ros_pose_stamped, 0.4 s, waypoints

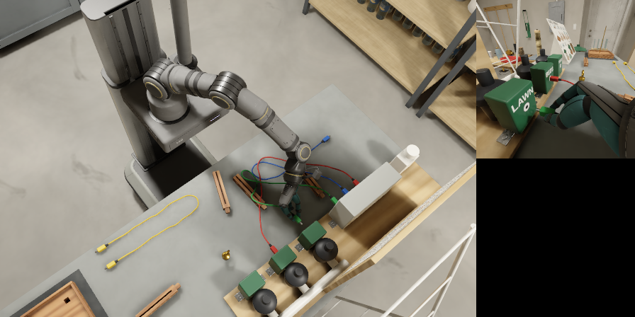R 631 93 64, 71 -3 -70, -4 -100 0, 2, tips 13 29 104, 13 50 106, 5 37 54. Base. Camera 804 -352 1350, -32 30 -90, 63 78 4
pose: {position: {x: 0.6308, y: 0.0929, z: 0.0637}, orientation: {x: 0.923, y: -0.018, z: 0.384, w: 0.009}}
gripper: {position: 0.0021}
thumb: {thumb_x: 0.0129, thumb_y: 0.0286, thumb_z: 0.1044}
index: {index_x: 0.0134, index_y: 0.0497, index_z: 0.1058}
middle: {middle_x: 0.0053, middle_y: 0.0370, middle_z: 0.0535}
base: {forward: 0.0000, left: 0.0000, turn_left: 0.000}

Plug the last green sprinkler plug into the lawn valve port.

pose: {position: {x: 0.6513, y: 0.0922, z: 0.0627}, orientation: {x: 0.923, y: -0.018, z: 0.384, w: 0.009}}
gripper: {position: 0.0000}
thumb: {thumb_x: 0.0139, thumb_y: 0.0436, thumb_z: 0.0996}
index: {index_x: 0.0157, index_y: 0.0350, index_z: 0.1005}
middle: {middle_x: 0.0052, middle_y: 0.0370, middle_z: 0.0534}
base: {forward: -0.0001, left: -0.0002, turn_left: 0.000}
